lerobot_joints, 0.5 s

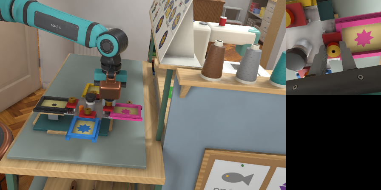R joints 32 21 76 0 83 64, 753 -425 108, 0 0 -100, 99 -11 0, 25. Camera 641 -1324 620, 22 86 -46, 97 -19 11
{"j1.pos": 31.6, "j2.pos": 21.3, "j3.pos": 75.7, "j4.pos": 0.2, "j5.pos": 82.7, "j6.pos": 64.4, "grip.pos": 23}

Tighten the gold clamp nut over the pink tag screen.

{"j1.pos": 31.6, "j2.pos": 21.3, "j3.pos": 75.5, "j4.pos": 0.1, "j5.pos": 83.0, "j6.pos": 138.4, "grip.pos": 0}
